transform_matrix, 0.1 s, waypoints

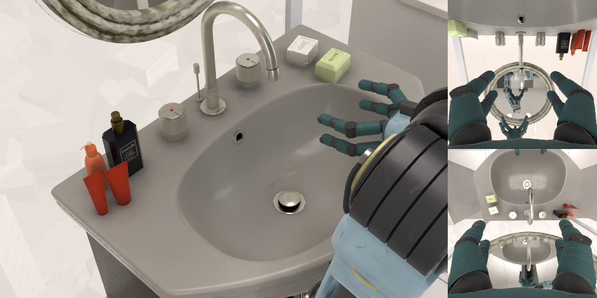R 546 -87 445, 0 0 -100, 0 100 0, 112, tips 19 -66 131, 19 66 131, -19 66 131, -19 -66 131. L 334 -55 161, 98 4 -18, -4 100 1, 86, tips 19 51 131, 19 -51 131, -19 -51 131, -19 52 131. Camera -56 569 792, 53 -49 -70, -71 -70 -5
right matrix: -1.000 0.000 -0.002 0.546 0.000 1.000 0.000 -0.087 0.002 0.000 -1.000 0.445; gripper: 0.112; thumb: 0.019 -0.066 0.131; index: 0.019 0.066 0.131; middle: -0.019 0.066 0.131; ring: -0.019 -0.066 0.131
left matrix: -0.178 -0.039 0.983 0.334 -0.001 0.999 0.039 -0.055 -0.984 0.006 -0.178 0.161; gripper: 0.086; thumb: 0.019 0.051 0.131; index: 0.019 -0.051 0.131; middle: -0.019 -0.051 0.131; ring: -0.019 0.052 0.131

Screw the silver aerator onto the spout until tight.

done
